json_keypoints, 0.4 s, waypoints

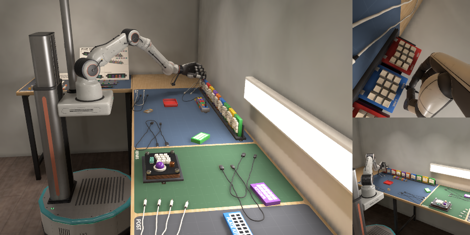R 858 395 124, 85 -48 -20, 49 87 0, 0, tips 24 53 154, 26 78 156, 9 64 89, -15 62 79, -31 60 72. Base. Camera 351 -1863 659, 12 93 -35, 99 -12 1
{"arm": {"points": [755.1, 452.8, 148.6, 852.7, 386.4, 124.5, 862.5, 403.9, 124.5], "thumb": [24.4, 53.4, 154.4], "index": [26.1, 78.2, 155.9], "middle": [9.2, 63.9, 89.0], "ring": [-14.5, 61.5, 78.8], "little": [-31.4, 59.8, 71.6]}, "base": [0.0, 0.0, 0.000]}

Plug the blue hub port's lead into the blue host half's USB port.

{"arm": {"points": [754.5, 452.2, 140.1, 851.9, 385.7, 115.7, 861.8, 403.3, 115.7], "thumb": [29.4, 77.3, 139.4], "index": [30.1, 59.2, 144.9], "middle": [9.2, 63.9, 89.1], "ring": [-14.8, 61.7, 78.5], "little": [-31.5, 59.8, 71.1]}, "base": [0.0, 0.2, 0.000]}
